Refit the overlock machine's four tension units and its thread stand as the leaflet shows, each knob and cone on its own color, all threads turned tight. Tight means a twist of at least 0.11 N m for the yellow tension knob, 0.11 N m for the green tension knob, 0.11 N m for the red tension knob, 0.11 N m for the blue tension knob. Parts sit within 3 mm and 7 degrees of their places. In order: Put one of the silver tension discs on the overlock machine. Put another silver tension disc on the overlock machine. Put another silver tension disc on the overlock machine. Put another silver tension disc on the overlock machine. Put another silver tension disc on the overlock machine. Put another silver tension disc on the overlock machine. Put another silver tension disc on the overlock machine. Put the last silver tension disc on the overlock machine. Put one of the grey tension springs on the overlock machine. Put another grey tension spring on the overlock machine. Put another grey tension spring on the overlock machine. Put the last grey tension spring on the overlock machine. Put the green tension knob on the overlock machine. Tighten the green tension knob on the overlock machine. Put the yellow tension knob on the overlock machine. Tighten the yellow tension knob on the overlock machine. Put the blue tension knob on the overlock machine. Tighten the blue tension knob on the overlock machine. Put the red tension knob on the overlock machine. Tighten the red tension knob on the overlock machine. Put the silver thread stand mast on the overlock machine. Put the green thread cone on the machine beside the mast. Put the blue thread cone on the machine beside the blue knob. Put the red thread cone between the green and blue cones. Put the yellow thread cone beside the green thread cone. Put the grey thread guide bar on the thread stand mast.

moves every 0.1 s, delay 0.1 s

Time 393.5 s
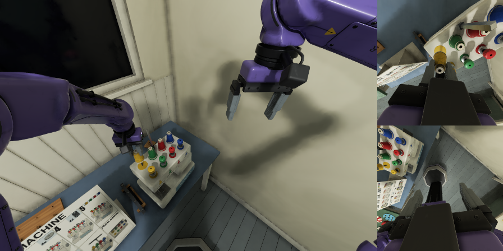C543 R541554318500600500600500503094e605527270 L445618332500600500599500515028e454513265

hold
hold
hold
hold
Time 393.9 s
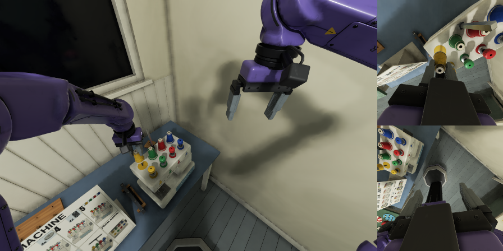C543 R541554318500600500600500503094e605527270 L445618332500600500599500515028e453513265

L500500500
L501500500
hold
hold
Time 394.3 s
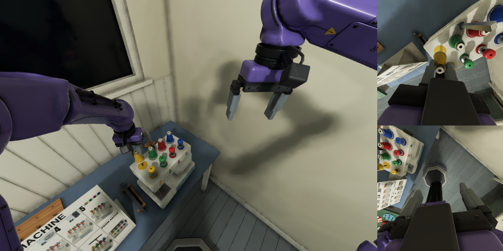C543 R541554318500600500600500503094e605527270 L446618332500600500599500515028e454513265

hold
hold
L499503500
L498506500
L498510500
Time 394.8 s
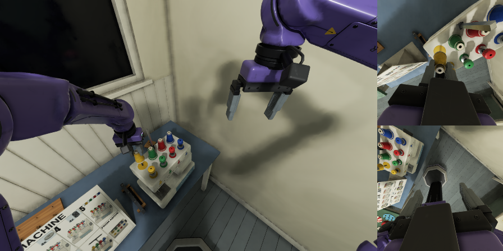C543 R541554318500600500600500503094e605527270 L445618332500600500599500515028e454513265

L499512500
L500519500
L500525500
L500528500
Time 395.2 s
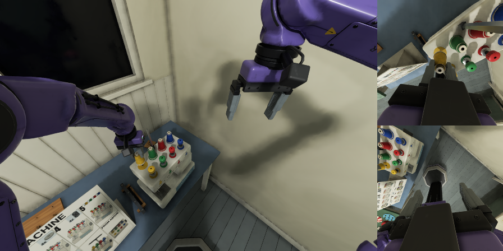C543 R541554318500600500600500503094e605527270 L445624332500600500599500515028e453515269

L500525500
L500517500
hold
hold
